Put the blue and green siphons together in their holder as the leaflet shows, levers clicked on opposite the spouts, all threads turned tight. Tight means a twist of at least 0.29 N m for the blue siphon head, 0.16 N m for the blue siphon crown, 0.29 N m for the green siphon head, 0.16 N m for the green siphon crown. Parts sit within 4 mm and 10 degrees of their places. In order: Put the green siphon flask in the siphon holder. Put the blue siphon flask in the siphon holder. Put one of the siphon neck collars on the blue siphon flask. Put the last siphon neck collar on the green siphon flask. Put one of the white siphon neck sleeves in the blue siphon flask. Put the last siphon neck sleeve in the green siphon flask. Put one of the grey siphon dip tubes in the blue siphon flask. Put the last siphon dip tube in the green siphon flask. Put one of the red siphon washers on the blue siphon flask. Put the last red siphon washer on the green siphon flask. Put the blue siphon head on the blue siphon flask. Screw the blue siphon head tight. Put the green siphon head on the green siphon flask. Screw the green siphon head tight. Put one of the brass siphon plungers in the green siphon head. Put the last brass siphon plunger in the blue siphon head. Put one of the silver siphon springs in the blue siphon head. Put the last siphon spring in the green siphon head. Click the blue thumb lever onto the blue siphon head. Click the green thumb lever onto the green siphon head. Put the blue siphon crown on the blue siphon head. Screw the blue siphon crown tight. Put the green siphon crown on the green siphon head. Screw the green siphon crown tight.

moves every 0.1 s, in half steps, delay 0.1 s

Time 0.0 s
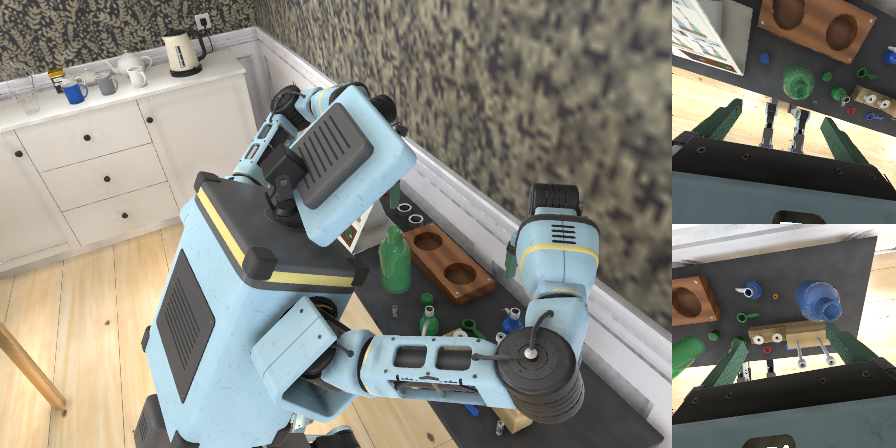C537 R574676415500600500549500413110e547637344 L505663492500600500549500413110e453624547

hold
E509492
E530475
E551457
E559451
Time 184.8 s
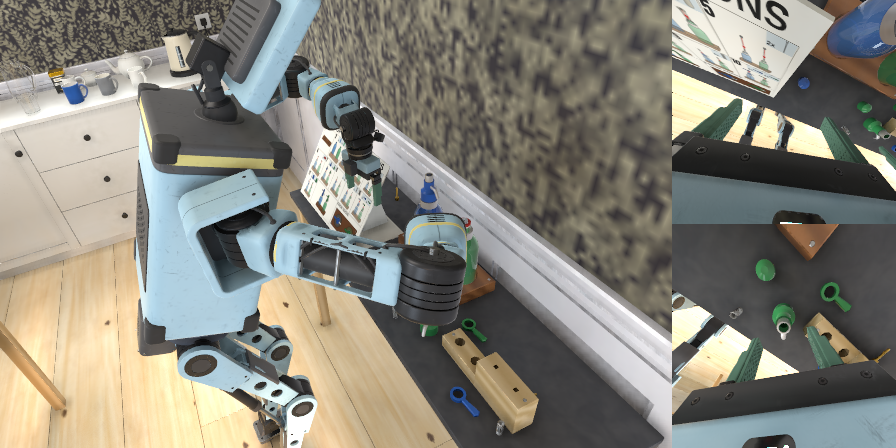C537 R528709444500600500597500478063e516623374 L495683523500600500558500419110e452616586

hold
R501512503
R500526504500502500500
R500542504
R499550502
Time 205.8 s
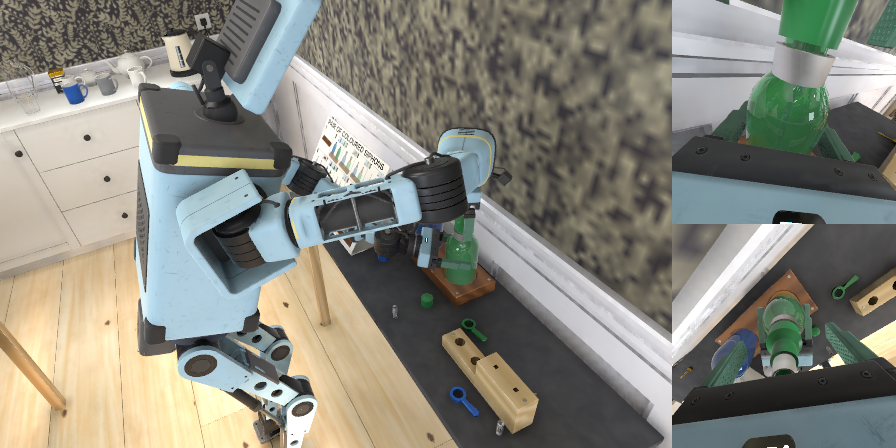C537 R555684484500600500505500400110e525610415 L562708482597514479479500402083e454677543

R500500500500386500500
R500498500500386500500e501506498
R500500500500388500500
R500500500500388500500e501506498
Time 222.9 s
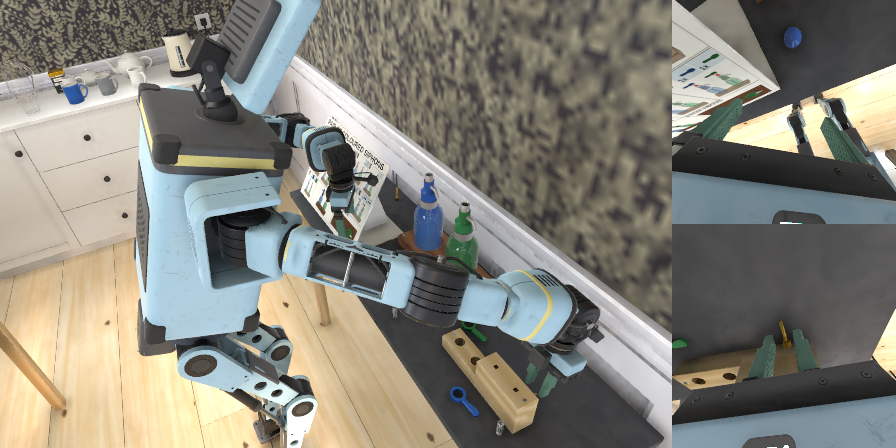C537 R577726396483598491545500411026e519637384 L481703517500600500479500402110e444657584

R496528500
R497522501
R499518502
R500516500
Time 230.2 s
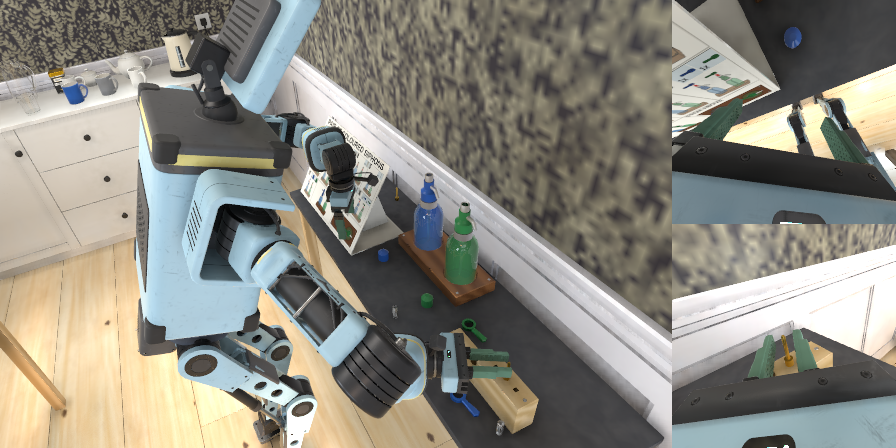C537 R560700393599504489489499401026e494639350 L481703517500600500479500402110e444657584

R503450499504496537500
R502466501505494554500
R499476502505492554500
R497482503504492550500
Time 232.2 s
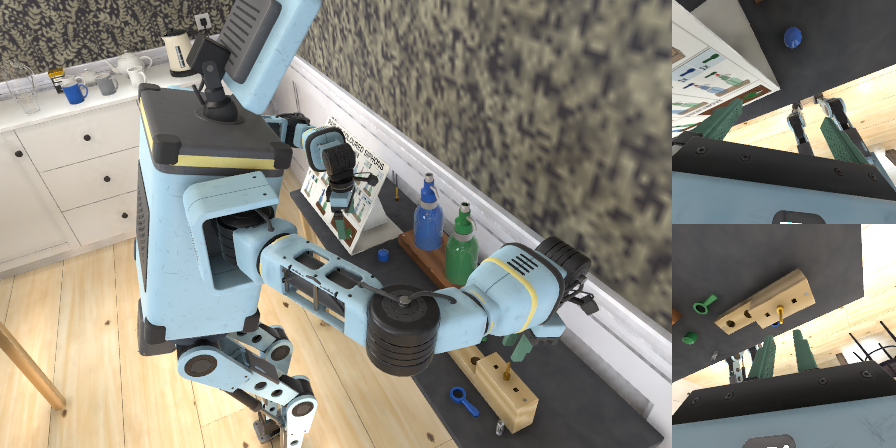C537 R559691393475597497515500401026e505628358 L481703517500600500479500402110e444657584

R500510500
hold
R500502500
hold
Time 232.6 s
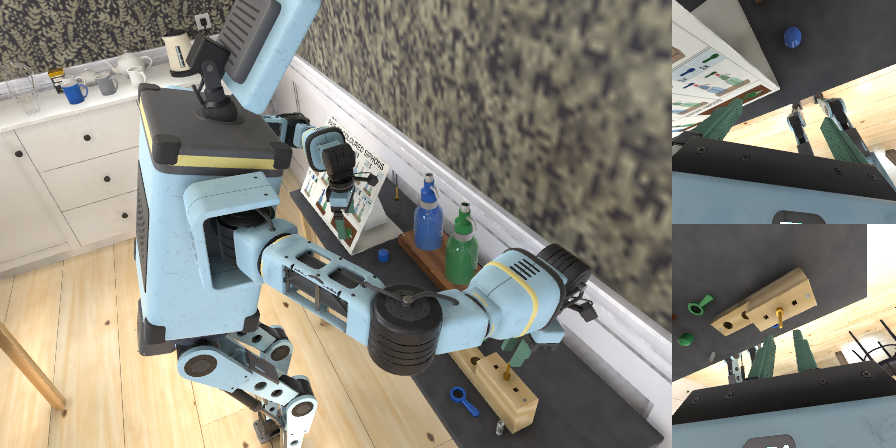C537 R559693393474596496515500401026e505629359 L481703517500600500479500402110e444657584

hold
hold
R501516503
R502530505
R502534505498500499500
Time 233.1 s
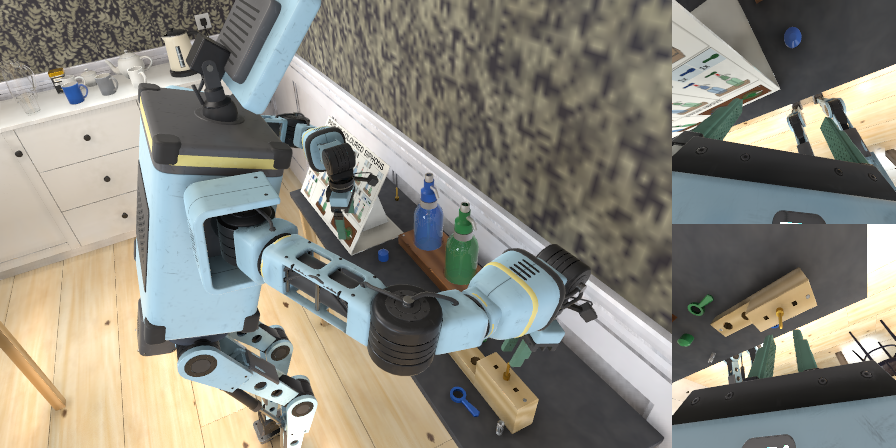C537 R559695393474597496515500401026e505629359 L481703517500600500479500402110e444657584

R502530501
R500520500
hold
hold
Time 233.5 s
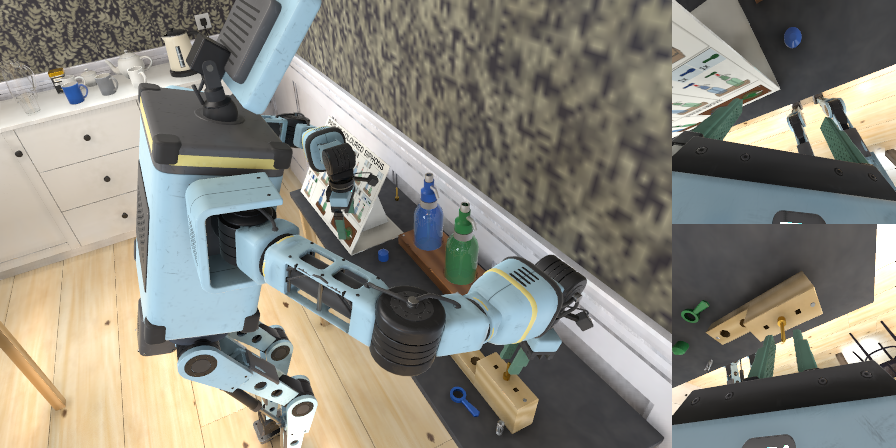C537 R559701393474597496515499401026e506631360 L481703517500600500479500402110e444657584

R500500500500500500474
hold
hold
hold
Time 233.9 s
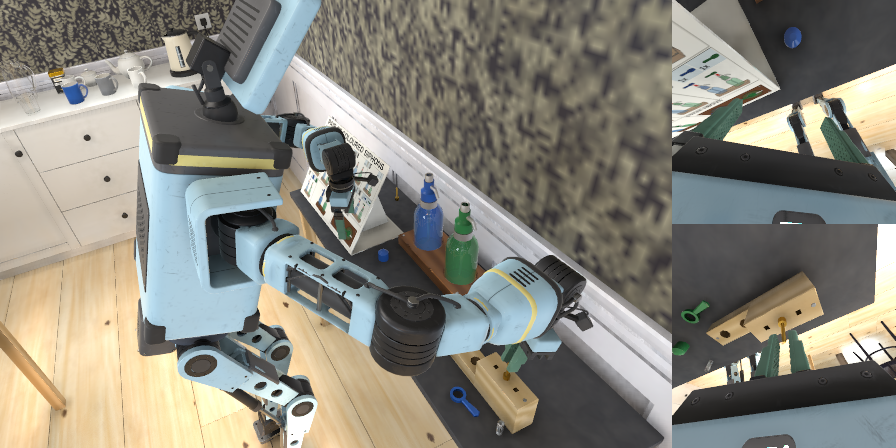C537 R559701393474597496515499401007e506631360 L481703517500600500479500402110e444657584

hold
hold
R500486500
R500468504
R500444520500504500500
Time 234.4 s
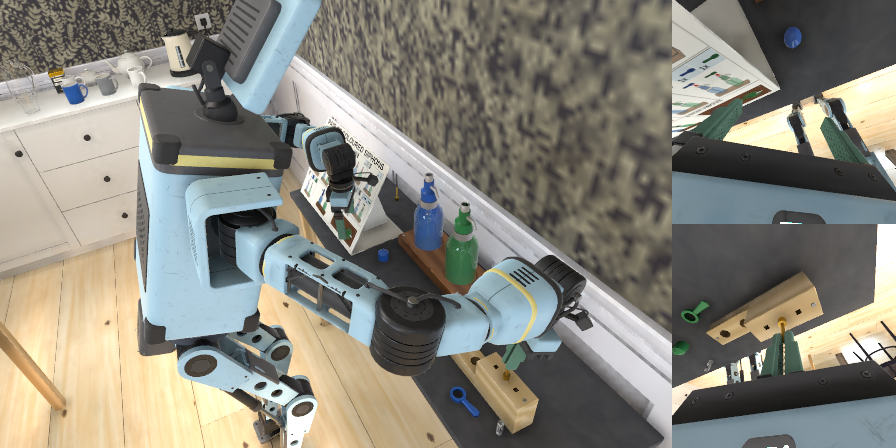C537 R559700393474597496515499401004e506631360 L481703517500600500479500402110e444657584

R498424539500508500500
R498418558500514500500e515474515
R497424571500518500500
R497428582502518501500
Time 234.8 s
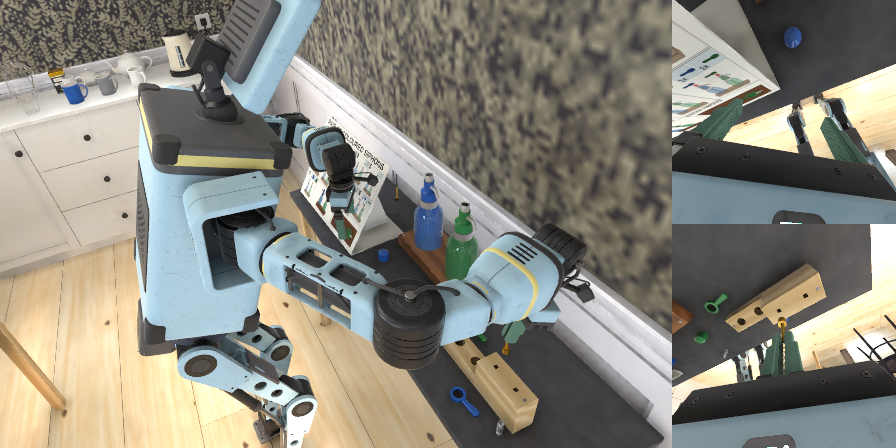C537 R559686401475597497509499400004e507627361 L481703517500600500479500402110e444657584

R497432586502520501500
R497438591499520502500
R498440593499518502500
R498442593500518500500e528476550
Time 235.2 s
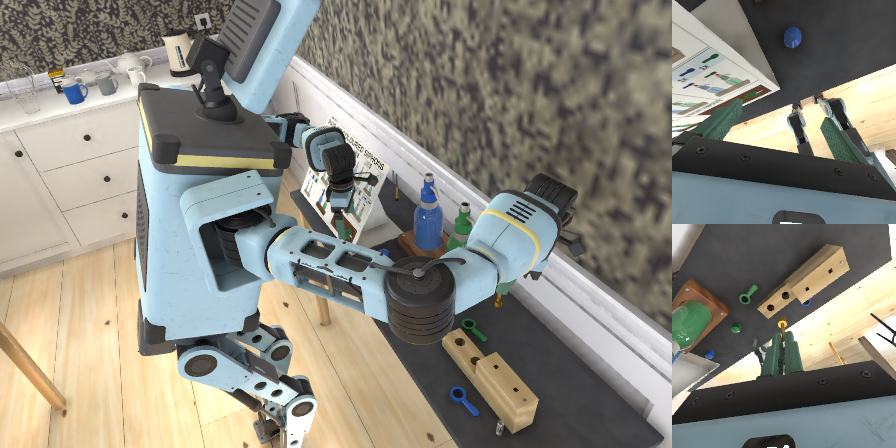C537 R558671419474597501495499400004e513623369 L481703517500600500479500402110e444657584

R498442595500520500500e527472553
R496446594500520500500
R497446597502520501500
R497450597502520501500
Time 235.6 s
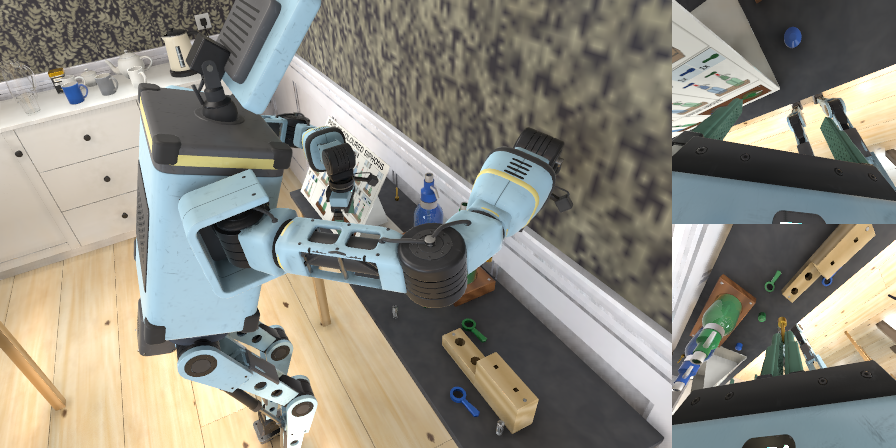C537 R557658439474597504481499402004e519618381 L481703517500600500479500402110e444657584

R498450600500520500500
R498454600500520500500
R498460600500518500500e512470577
R497468601500518500500
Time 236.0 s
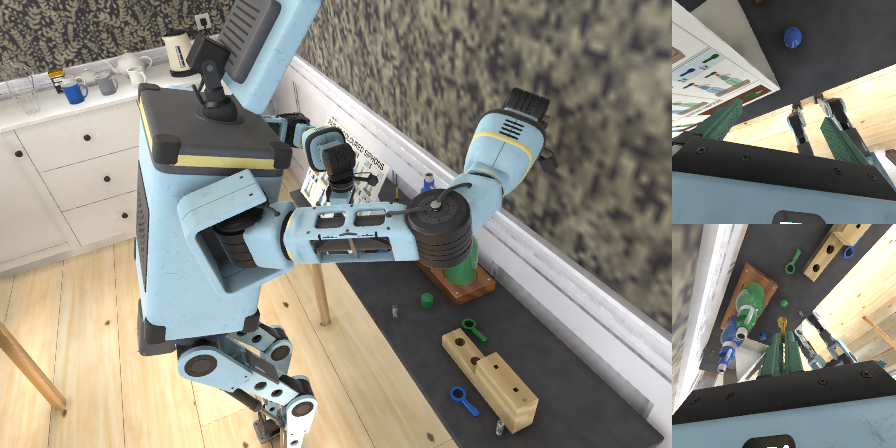C537 R556648460474596508466499406004e524614397 L481703517500600500479500402110e444657584

R495480601500518500500
R498510580501512498500
R498534554501506498500
R500540524 L501500498
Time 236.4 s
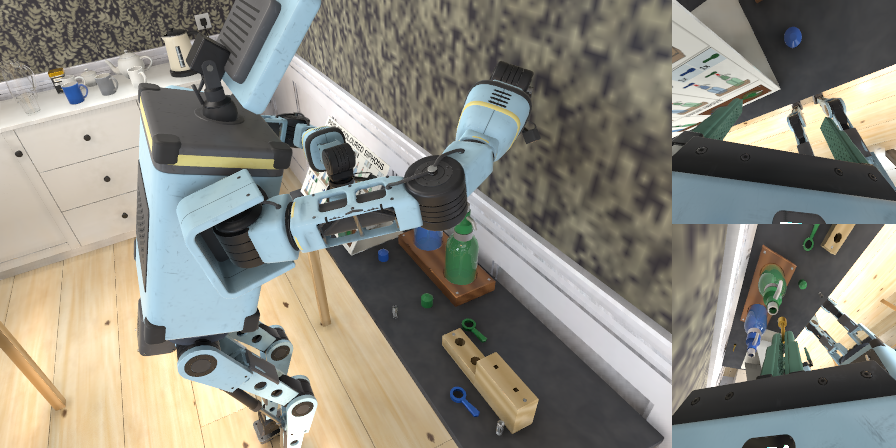C537 R555644481476596510455498411004e525610413 L481703517500600500479500402110e444657584

R499528506
R500516500
R500508500
R500504500
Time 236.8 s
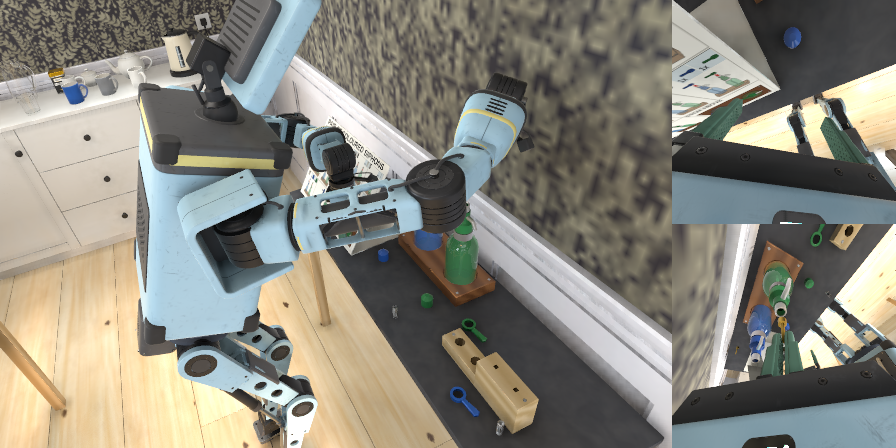C537 R555650484476596511454499411004e526613415 L481703517500600500479500402110e445657584

hold
hold
hold
hold
R500510500
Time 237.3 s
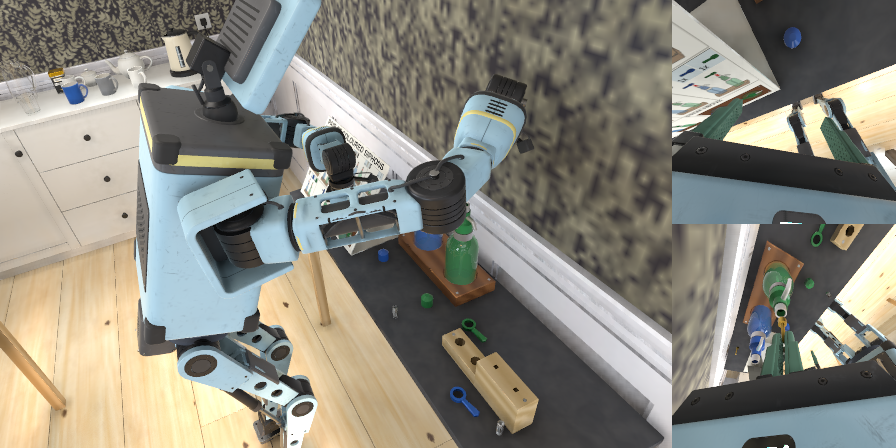C537 R555651484476596511454499411004e526614415 L481703517500600500479500402110e445657584

R500522500
R500530500
R500532500
R500530500
